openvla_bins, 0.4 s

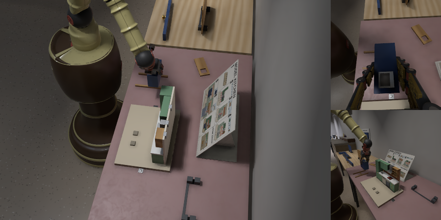R -56 -207 1843, 12 7 99, 98 12 -13, 53. Base. Camera 1511, -2 -61 -79

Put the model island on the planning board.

104 183 79 128 128 128 86 128 128 128
